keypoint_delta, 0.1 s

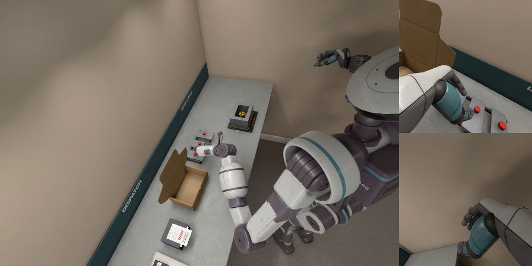R 613 837 1146, -69 54 48, 56 -1 83, 43, tips 22 26 153, 34 90 154, 9 89 155. L -175 1104 780, -24 65 73, 95 0 31, 22, tips 22 -28 153, 22 -87 155, 9 -54 93. Base. Camera 1204, -13 77 62, 99 17 0

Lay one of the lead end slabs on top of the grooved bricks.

R500500500497500496502500504t500500500i500500500 L495507518t500500500i500500501m500500500 B500500500
